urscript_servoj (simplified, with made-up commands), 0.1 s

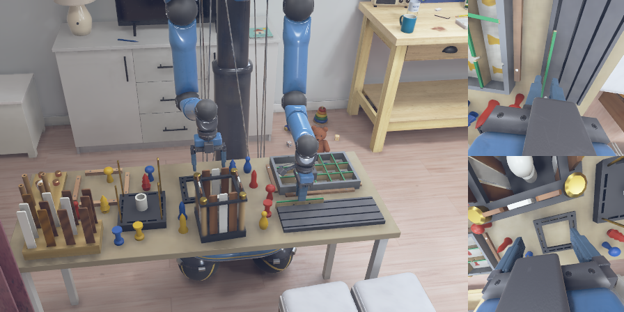R joints -10 -2 122 0 -114 10, 417 -157 162, 10 2 -99, 0 -100 -2, 94. L joints -6 12 88 0 -99 96, 507 172 63, 0 0 -100, 100 0 0, 21. Torso joints 736. Base. Camera 1804 -274 1226, -80 12 -59, 14 99 1
right: servoj([-0.1745, -0.0305, 2.1266, -0.0027, -1.9932, 0.1729])
right: rq_move(0)
left: servoj([-0.1027, 0.2038, 1.5274, -0.0031, -1.7323, 1.6727])
left: rq_move(199)
set_torso([0.736])
set_base([0.000, 0.000, 0.0000])

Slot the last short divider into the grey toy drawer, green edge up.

left: servoj([-0.1025, 0.2006, 1.4960, -0.0029, -1.6975, 1.6718])
set_base([0.000, 0.000, 0.0001])
